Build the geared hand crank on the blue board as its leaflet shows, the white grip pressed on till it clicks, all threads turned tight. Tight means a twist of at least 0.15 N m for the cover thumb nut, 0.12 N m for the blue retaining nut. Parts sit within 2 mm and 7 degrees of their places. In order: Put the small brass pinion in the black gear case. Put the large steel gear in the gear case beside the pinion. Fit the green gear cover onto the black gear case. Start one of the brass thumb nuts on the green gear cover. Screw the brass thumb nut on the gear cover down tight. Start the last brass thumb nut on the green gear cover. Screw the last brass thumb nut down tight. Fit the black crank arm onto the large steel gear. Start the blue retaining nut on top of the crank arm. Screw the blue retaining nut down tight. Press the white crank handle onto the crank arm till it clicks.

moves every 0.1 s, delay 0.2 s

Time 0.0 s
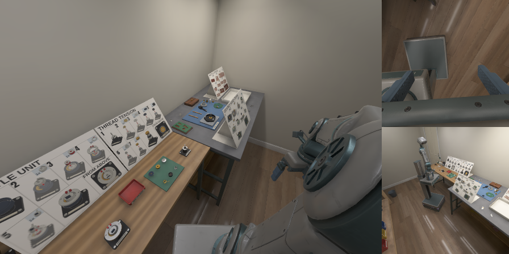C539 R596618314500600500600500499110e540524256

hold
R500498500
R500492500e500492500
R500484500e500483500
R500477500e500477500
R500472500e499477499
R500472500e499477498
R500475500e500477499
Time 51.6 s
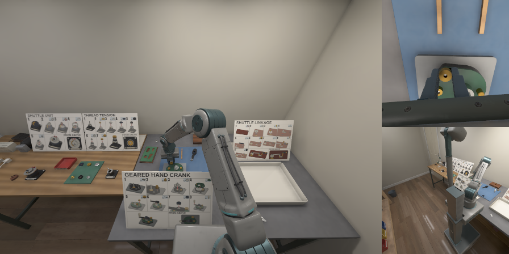C539 R469687379500600500600500501021e516567336

R500498500500563500500
R500498500500563501500
R500498500500563501500
R499498500501563500500
R499498500501563500500
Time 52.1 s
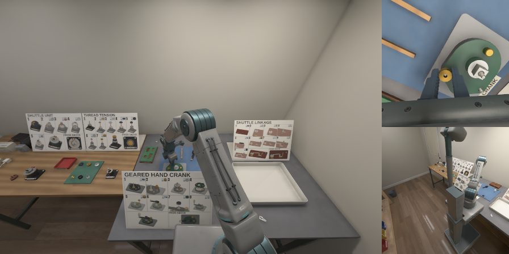C539 R469687379500600499548499412021e507565331

R499498500501563501500e482498488
R499498500501563501500
R499498500500559501500e474502483
R499497500500539500500
hold
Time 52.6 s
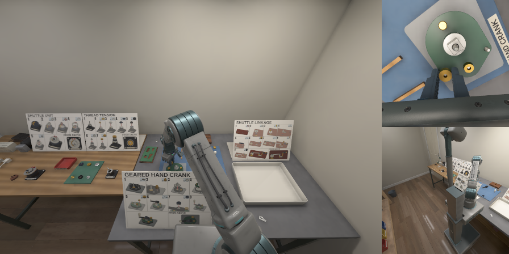C539 R469687379500600500436500423021e494565323

R499497501501502500500
hold
hold
R499497501500499500510
R499497501500499500508
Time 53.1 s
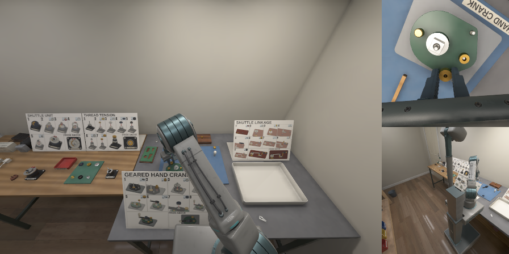C539 R469687379500600500419500441021e491565321

hold
hold
R501501499500487500500
R501501499500464500500
R501501500500445500500
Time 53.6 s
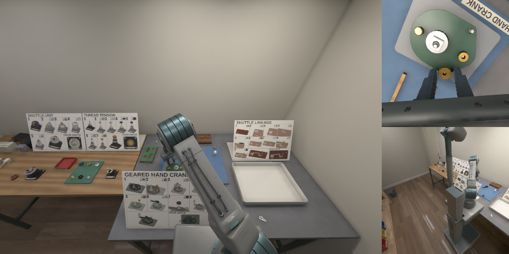C539 R468686379500600500420500440029e492565321

R501500500500437500500
R500500500500437500500
R500499500500437499500
R500500500500437499500
R500500500500437500500
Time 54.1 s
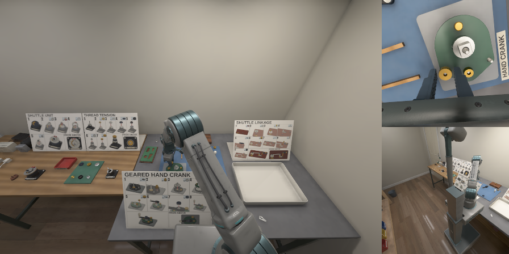C539 R469686379500600500502500400029e500564327

R501500500500437500500
R501500500500437499500e523503513
R501500499500437499500
R500500500499438499500
R501500500499438499500
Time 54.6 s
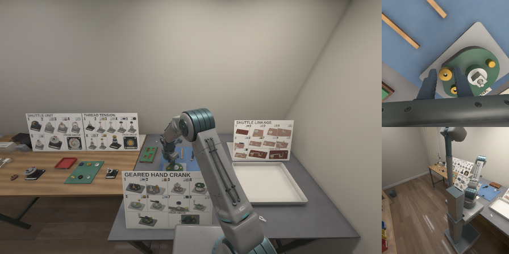C539 R469686379500600500584500446029e508564331

R500500500499437500500
R500500500500437500500
R501500500500437500500
R500501500500437499500
R500500500500437499500e520511512
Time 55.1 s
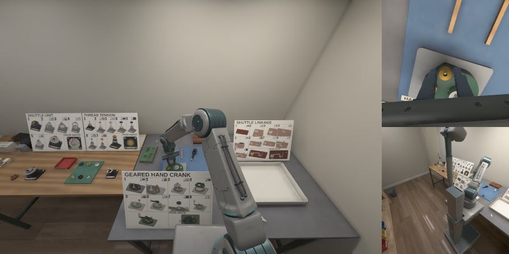C539 R469686379500600500581500558029e520568338

R500500500500437499500
R501500500500438500500
R500500499499438500500
R500500499499437499500
R500500500500437499500e517515510
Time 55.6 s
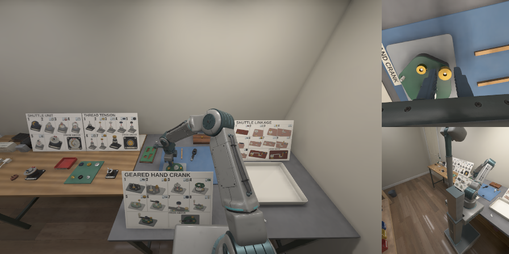C539 R469686379500600500498500600029e527573343

R500500500500437500500
R501501500500437500500
R500501500500437500500
R500500500500437499500
R500500500500437499500e514517507
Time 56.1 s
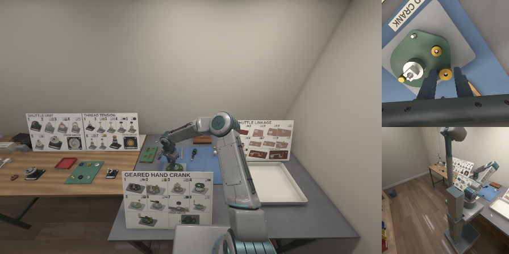C539 R469686379500600500411500545029e536580347

R500500499500437500500
R500500499499437500500
R500500500499450500500
R500500500500473500500
hold
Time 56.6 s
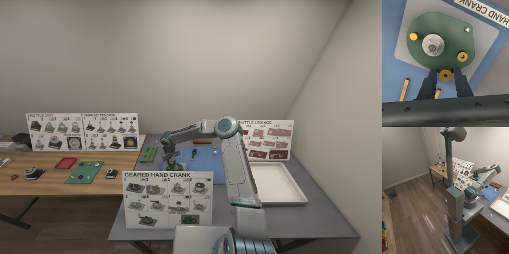C539 R469686379500600500419500442029e542587350

R500499500500499500500
hold
R500500500
hold
hold
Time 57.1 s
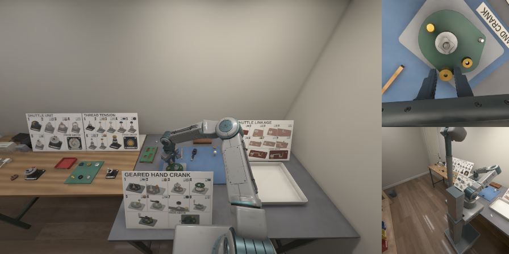C539 R469686379499600500435499424029e543588351

hold
R500500499
hold
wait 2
R500500500500500500471
hold
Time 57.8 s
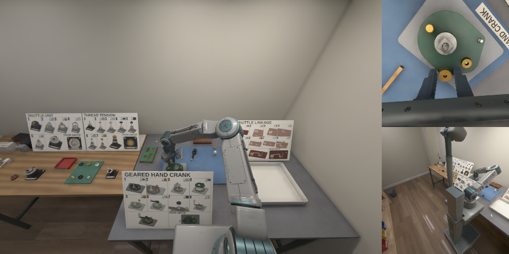C539 R469686379499600500435499424029e543588351

R500500500
hold
R500500500500513500500
R500500500500536500500e495493498
R500500500500555500500
R501500500501563500500
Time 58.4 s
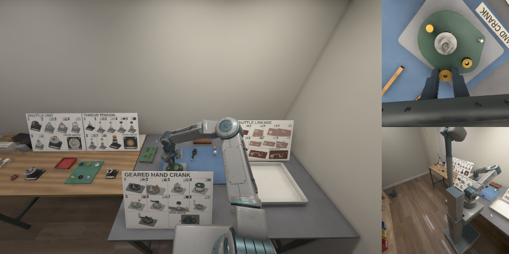C539 R469686379500600500427500432021e542587350

R501500500501564500500e489486494
R501499501501564500500
R501499501500563501500
R502499501500564501500
R502499500500564500500
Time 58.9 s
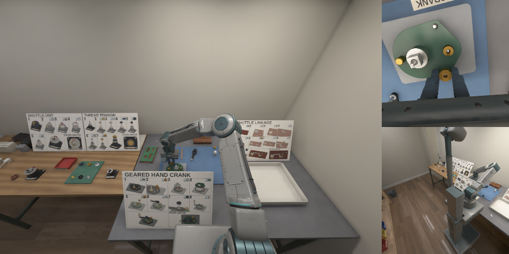C539 R468686379500600500405500531021e536580347

R502499500500564500500
R503499500501564500500e485486491
R503499500500564500500
R503499500500564500500
R503498500500564499500
